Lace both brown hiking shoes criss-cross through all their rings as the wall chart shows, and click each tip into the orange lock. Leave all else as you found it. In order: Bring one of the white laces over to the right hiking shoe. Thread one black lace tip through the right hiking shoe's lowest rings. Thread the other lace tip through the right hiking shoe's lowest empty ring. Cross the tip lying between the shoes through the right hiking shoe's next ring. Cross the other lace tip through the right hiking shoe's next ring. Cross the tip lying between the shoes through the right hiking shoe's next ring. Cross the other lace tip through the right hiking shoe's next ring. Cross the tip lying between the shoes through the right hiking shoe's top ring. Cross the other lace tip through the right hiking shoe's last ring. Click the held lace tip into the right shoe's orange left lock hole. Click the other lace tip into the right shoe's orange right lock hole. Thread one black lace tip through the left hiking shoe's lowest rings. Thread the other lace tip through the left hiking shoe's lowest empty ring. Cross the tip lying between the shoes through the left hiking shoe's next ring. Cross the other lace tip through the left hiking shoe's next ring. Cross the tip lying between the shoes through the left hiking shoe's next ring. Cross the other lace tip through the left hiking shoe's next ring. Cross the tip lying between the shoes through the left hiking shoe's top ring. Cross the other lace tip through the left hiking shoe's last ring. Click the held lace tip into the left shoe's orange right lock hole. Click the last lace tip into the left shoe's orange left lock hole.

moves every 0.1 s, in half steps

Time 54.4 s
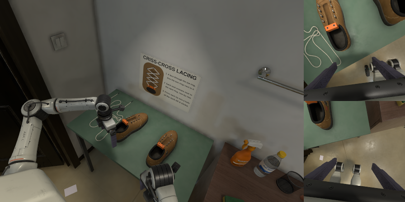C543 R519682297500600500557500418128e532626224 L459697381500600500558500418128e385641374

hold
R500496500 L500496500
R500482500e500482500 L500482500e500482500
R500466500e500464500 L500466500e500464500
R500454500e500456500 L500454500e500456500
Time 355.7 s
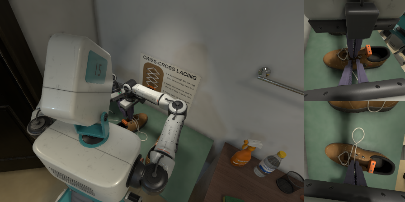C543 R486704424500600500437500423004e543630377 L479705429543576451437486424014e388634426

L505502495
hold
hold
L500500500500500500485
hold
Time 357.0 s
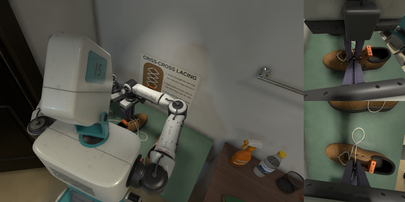C543 R486704424500600500437500423014e543630377 L480706428543576451437486424003e388634426

L483500513
R498502500500500500505 L473500521
R500498498 L465496527
R500490498 L460490532
R508480493502500502500 L461472530
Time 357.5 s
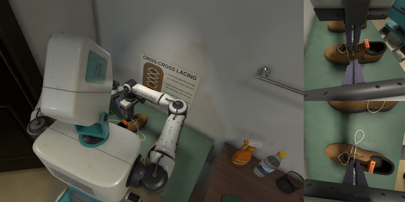C543 R486704424500600500437500423007e543630377 L474705434543576451437486423003e384635425

R520468484505502505500 L470442524500498500500
R537462471508504508500 L483410513501494496500
R552458458513506515500 L495384495500488490500
R560460450516506520500 L506366483499482485500
R563462448516506520500e606492411 L512356474500480482500e446456466
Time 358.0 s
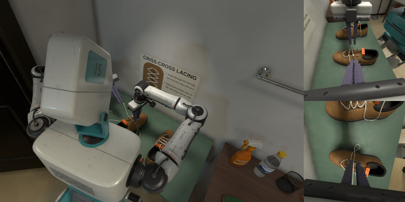C543 R497693415489599511434501425012e565626364 L469678436553573456444491418003e374626420

R550470458511506515500 L515352470498480479500e450460465
R533482472506504510500 L515352470497478477500e454470465
R515492487503502505500 L514354474495480476500e462474467
R505498495 L514354474495482476500
L514370474496484481500
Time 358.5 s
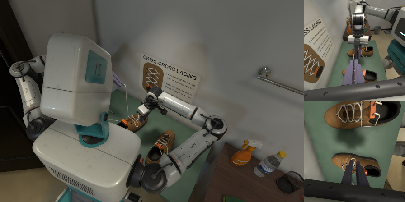C543 R504689408481597518431501427012e577625351 L472637429574559468460499408003e362617410

L513392478497490487500
L509422486496494491500
L506454493
L501478496
L500492498
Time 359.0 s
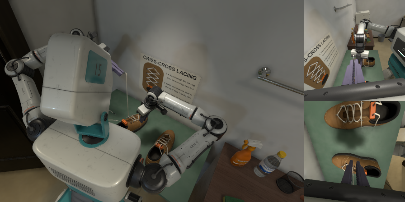C543 R505689408482597518431500427012e577625351 L474619425580553471466500406003e362612408

hold
hold
hold
R502498502497512505500 L485508511500500500508
R502498502494530511500 L464516523
